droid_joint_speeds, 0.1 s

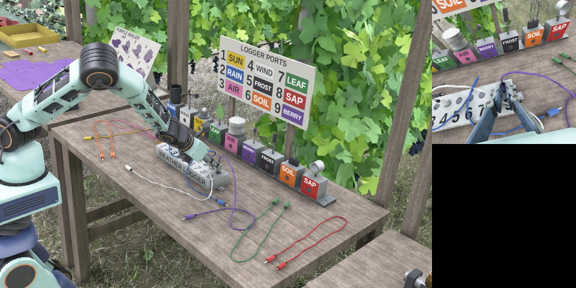R joints 64 47 45 116 17 -13 -59, 618 -203 82, 72 -1 -69, -1 -100 1, 11. Torso joints 367. Base. Camera -388 -1300 922, 60 66 -45, 75 -66 5

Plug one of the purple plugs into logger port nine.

[-0.15, 0.06, -0.15, -0.06, 0.03, -0.01, -0.01, 1.00, -0.001, 0.000, 0.000, 0.00]
